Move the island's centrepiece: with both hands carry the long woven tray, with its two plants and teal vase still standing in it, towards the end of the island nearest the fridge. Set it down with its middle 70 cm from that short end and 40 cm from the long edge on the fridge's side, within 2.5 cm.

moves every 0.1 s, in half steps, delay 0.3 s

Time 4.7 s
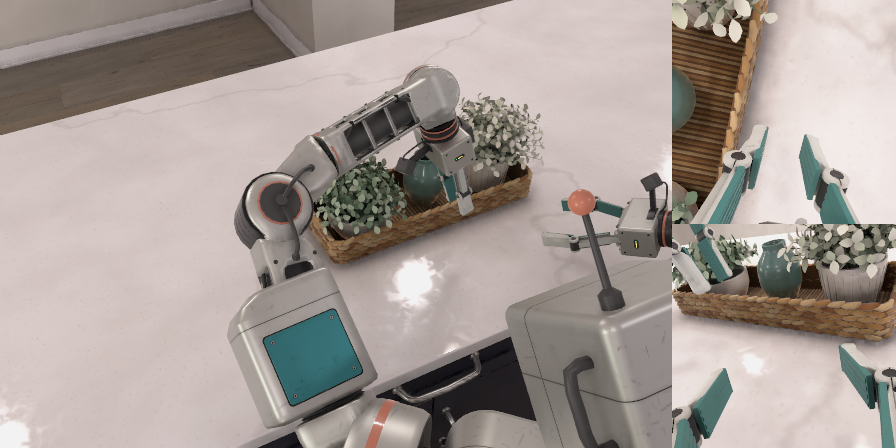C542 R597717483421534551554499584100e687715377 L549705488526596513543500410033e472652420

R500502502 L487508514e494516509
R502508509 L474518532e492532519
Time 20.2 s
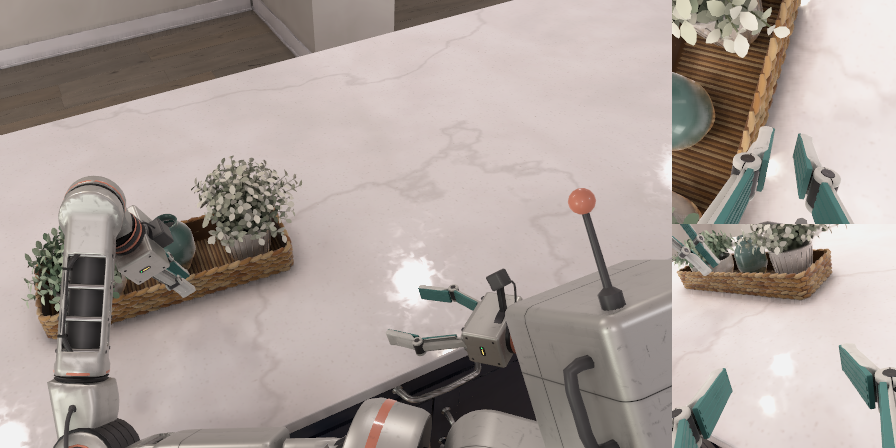C542 R522715427421534550554500584100e657711389 L425710445524591533542521412021e411708361

L480504509498500500511
L458508517494502499500
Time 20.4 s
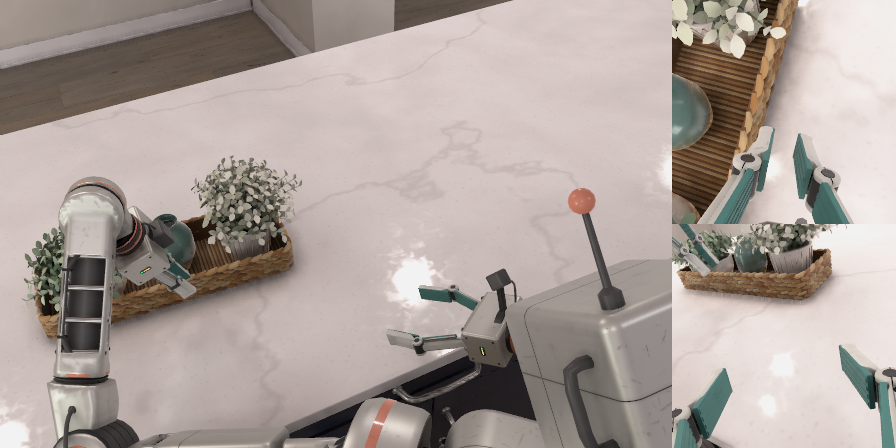C542 R522715427421534550554500584100e657711389 L425710444524591533542521412021e410708361

L435512525492502501500
L424516529488504500500
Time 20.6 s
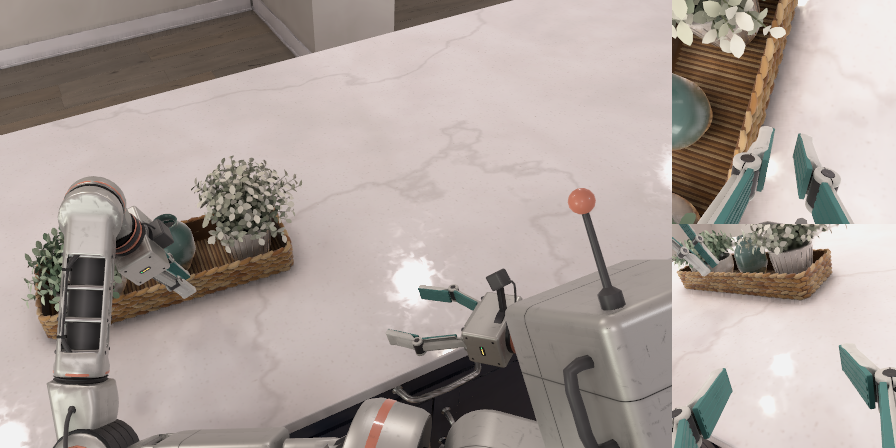C542 R522715427421534550554500584100e657711389 L424710445524591533542521412021e411708362

L425528531486504501500
L437542531482506501500
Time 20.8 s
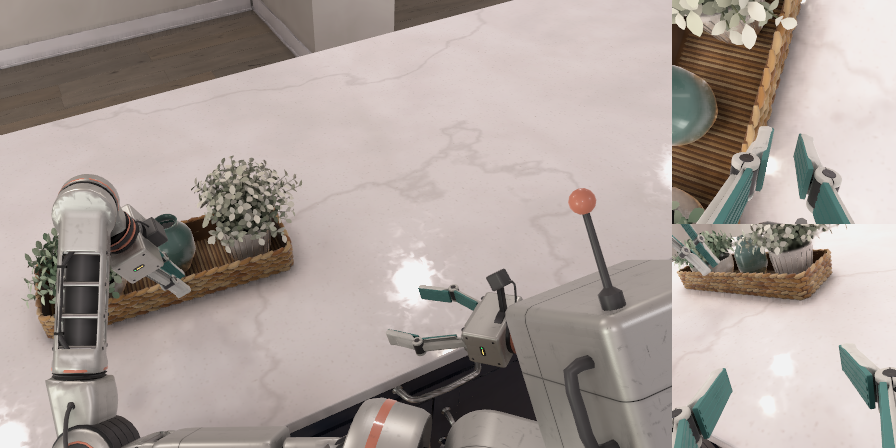C542 R522715427421534551554500584100e657711389 L420711447525592530541518411032e411707364

L463558526480506500500
L489568518479506502500
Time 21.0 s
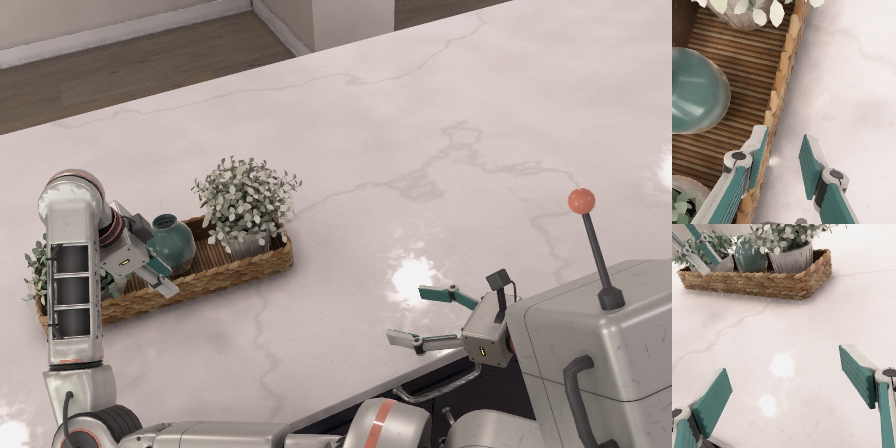C542 R522715427421534551554500584100e657711389 L413713449525593526540515410032e411705368

L506564513481504503500
L513554506486504501500
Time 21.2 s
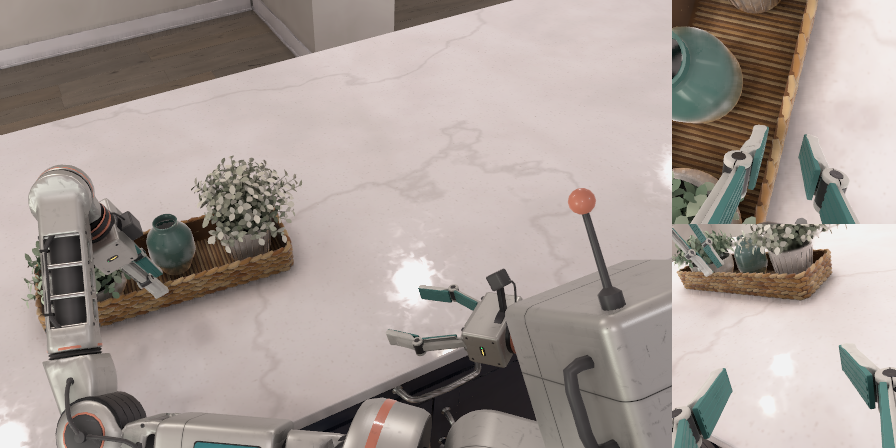C542 R522715427421534551554500584100e657711389 L409717452526594520538509408032e412703372

L514536490
L511518474
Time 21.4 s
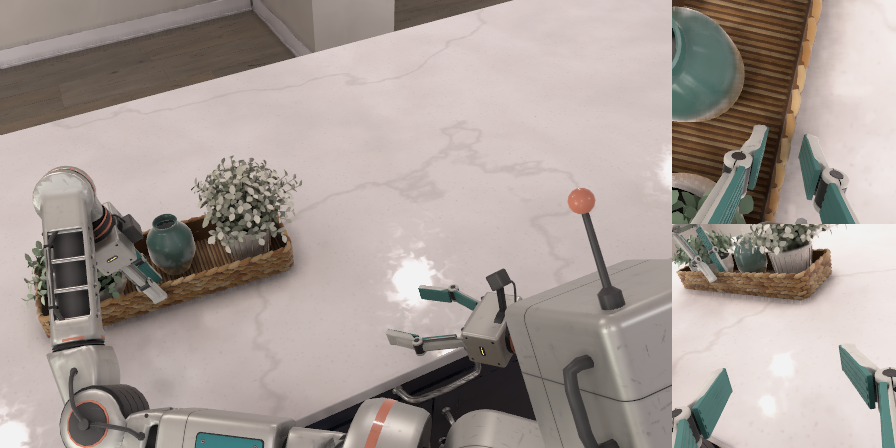C542 R522715427421534551554500584100e657711389 L409723453526595514537504407032e413703373

L506506467498500500500
L502500468
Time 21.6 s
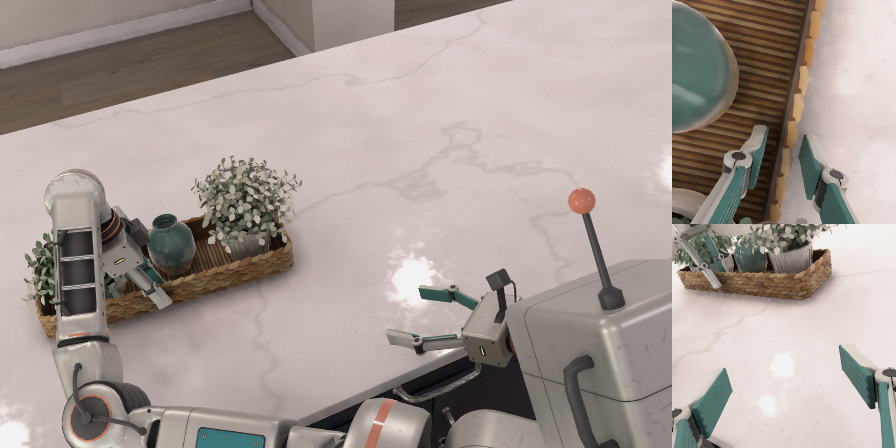C542 R522715427421534550554500584100e657711390 L411727453526596511536501407032e413703374

L499502473
L496502477
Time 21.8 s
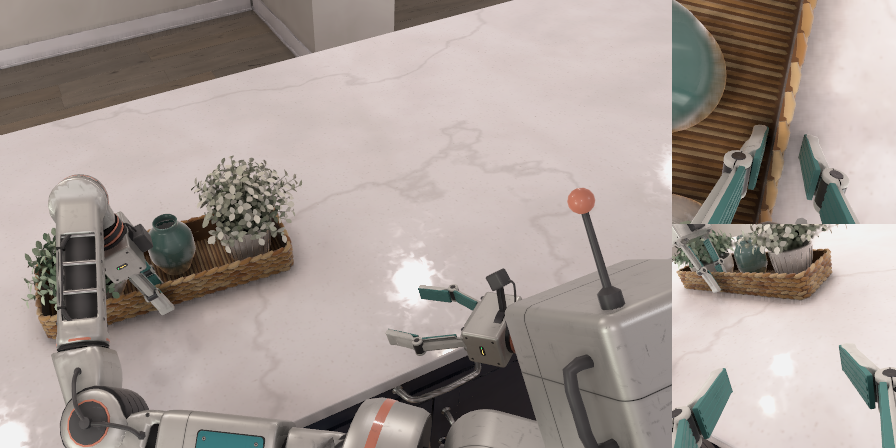C542 R522715427421534550554500584100e657711389 L411727450526596511536501407032e412704371

hold
L495498493500500500500
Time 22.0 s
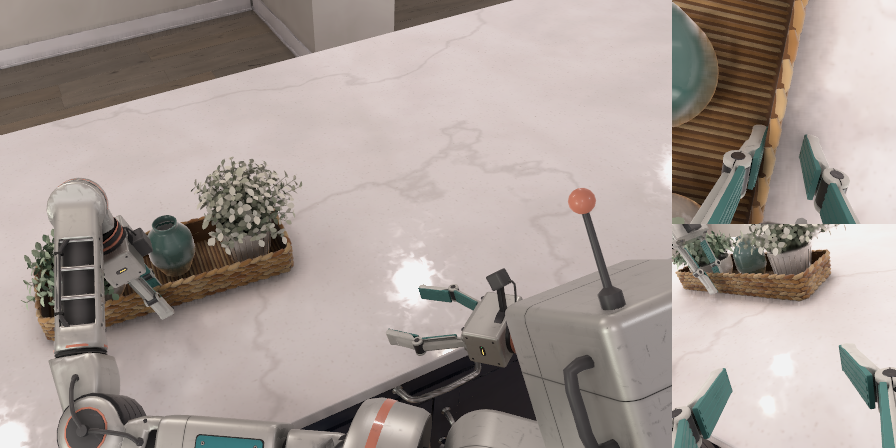C542 R523715427421534550554500584100e657711389 L411727448526596511536501407033e412704369

L491484504504500501500
L484468511510500500500
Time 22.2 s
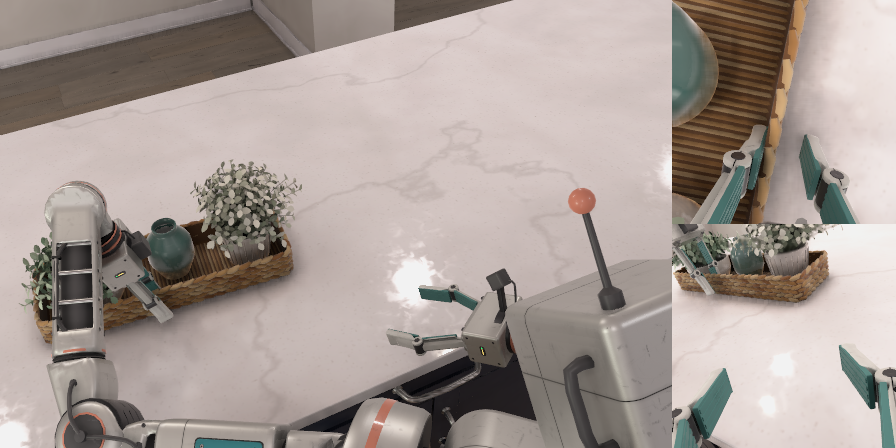C542 R522715427421534550554500584100e657711389 L411727446526596511536501407033e411705368

L480446509516500501500
L478432496522500500500
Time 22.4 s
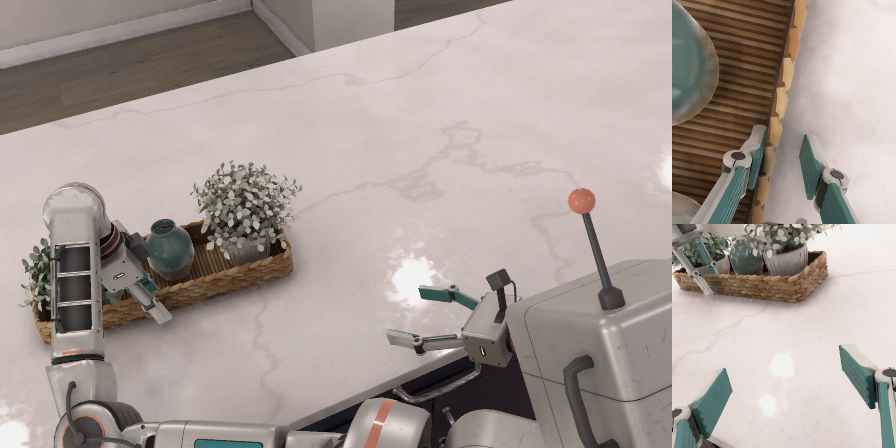C542 R522715427421534550554500584100e657711389 L410727446526596511536501407032e411705368

L486426477526500501500e494496466
L494430456528502501500e491502439
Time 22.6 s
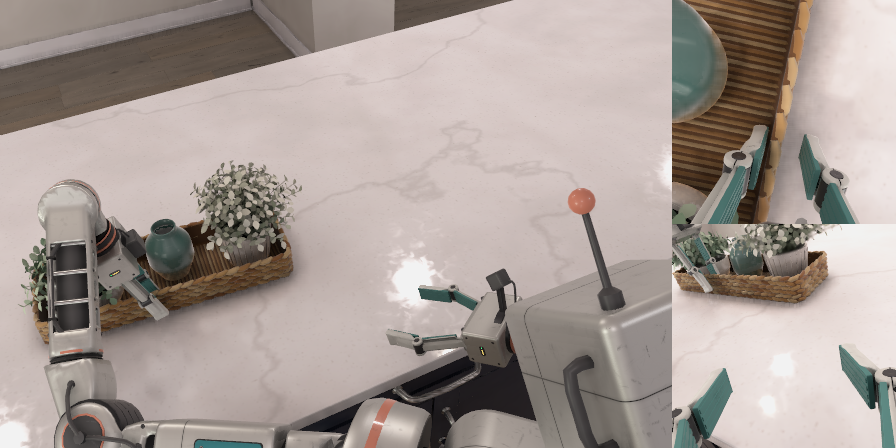C542 R522715427421534550554500584100e657711390 L409723447526595515536505407032e411704368

L507448440526502501500e491510417
L517466432522502500500e494524411
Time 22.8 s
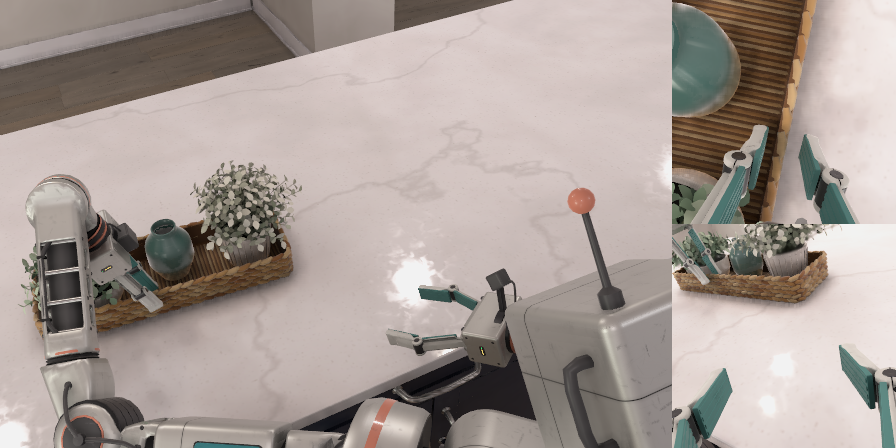C542 R522715427421534550554500584100e657711390 L407717446526594522536511407032e411704366

L520482433518502499500
L520490445514502499500
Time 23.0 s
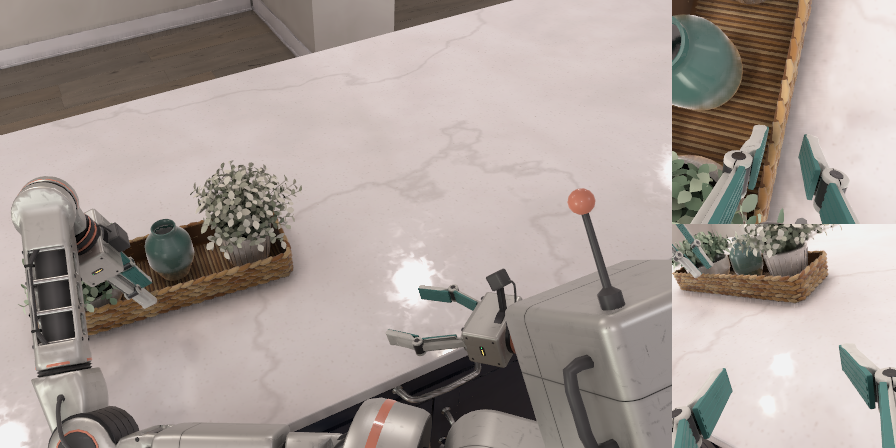C542 R522715427421534550554500584100e657711390 L407712442526592529535519408032e410705360

L515496464
hold
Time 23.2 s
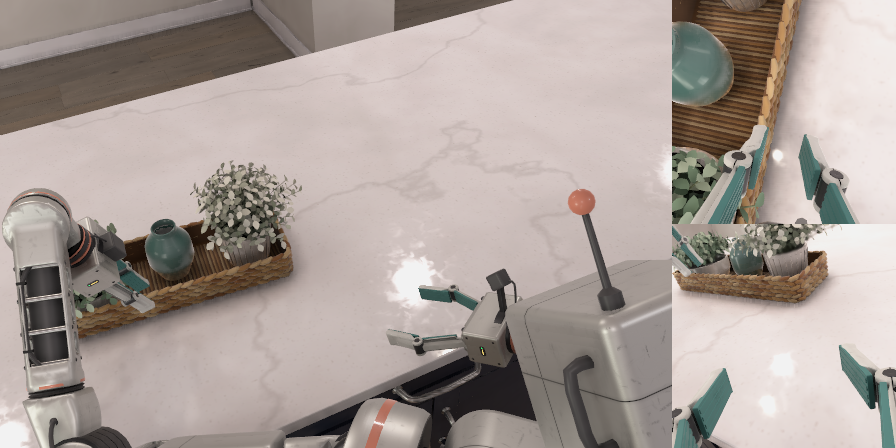C542 R522715427421534550554500584100e657711390 L409710436525590534535525410032e410707353

hold
hold
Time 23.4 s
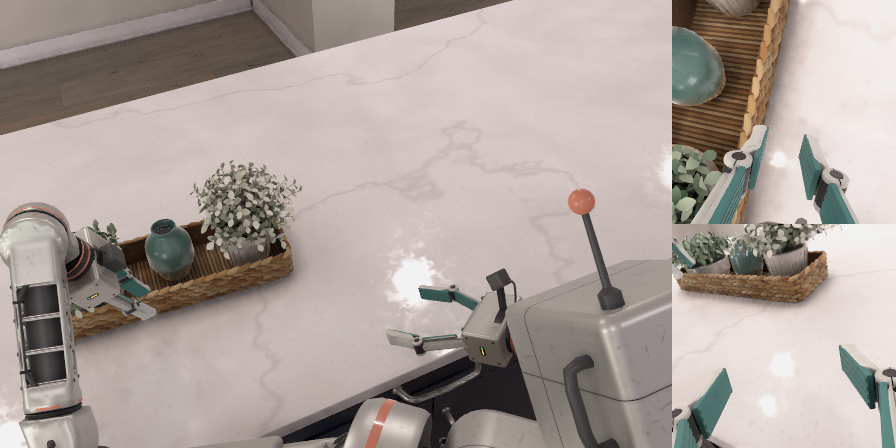C542 R522715427421534550554500584100e657711390 L410709432526589538535528410032e410709349

hold
hold
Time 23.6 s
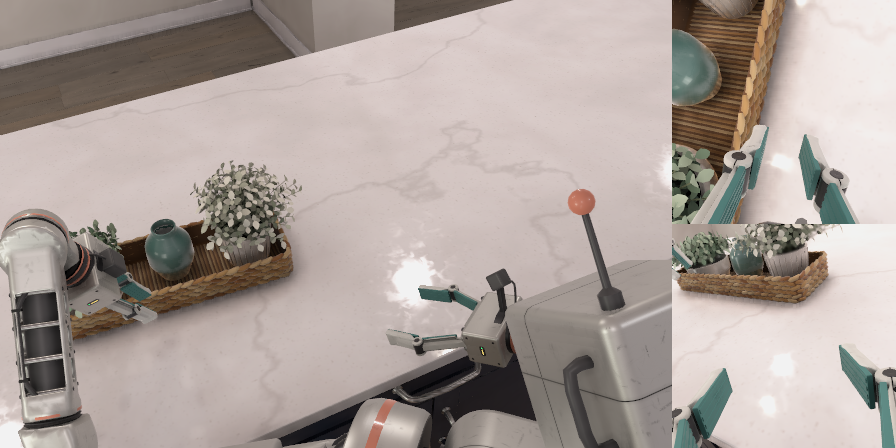C542 R522715427421534550554500584100e657711390 L411709432526589538535528410032e410709348

L500500500
hold
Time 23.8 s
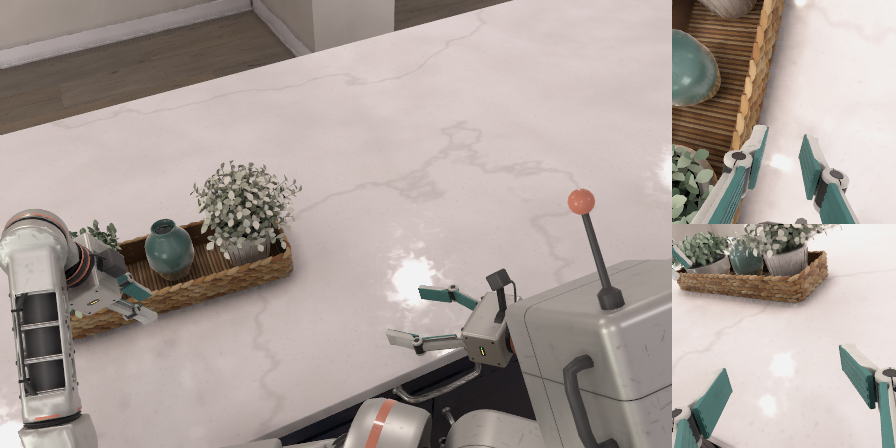C542 R522715427421534550554500584100e656711390 L411709431526589538535528410032e410709348

hold
hold
